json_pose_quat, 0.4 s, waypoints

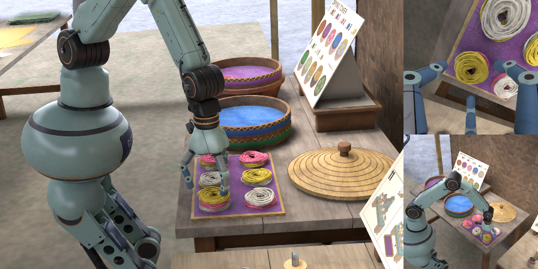R 338 -394 71, 1 0 -100, 100 0 1, 89, tips 0 -52 147, 45 26 146, -45 26 146. Base. Camera 387 -1579 690, -5 92 -38, 100 2 -8
{"arm": {"position": [0.338, -0.394, 0.071], "rotation": [0.001, 0.708, 0.706, 0.003], "gripper": 0.089, "thumb": [0.000, -0.052, 0.147], "index": [0.045, 0.026, 0.146], "middle": [-0.045, 0.026, 0.146]}, "base": [0.000, 0.000, 0.000]}

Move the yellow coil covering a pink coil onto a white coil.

{"arm": {"position": [0.338, -0.393, 0.043], "gripper": 0.068, "thumb": [0.000, -0.042, 0.146], "index": [0.033, 0.019, 0.145], "middle": [-0.033, 0.019, 0.145]}}
